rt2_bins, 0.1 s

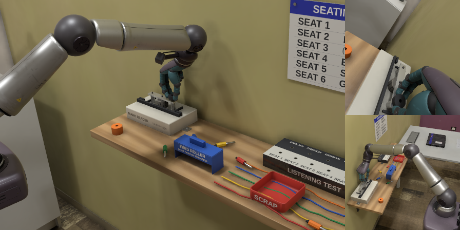R 668 -20 99, 1 -1 -100, 4 100 -1, 19, tips 17 29 124, 24 63 125, 6 63 125, -10 42 56, -22 41 51. Base. Camera -115 -1101 701, 52 72 -45, 79 -61 -8

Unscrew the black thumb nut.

0 128 128 128 128 128 129 246 128 128 128 128 128 128 128 128 128 128 128 128 128 128 128 128 128 128
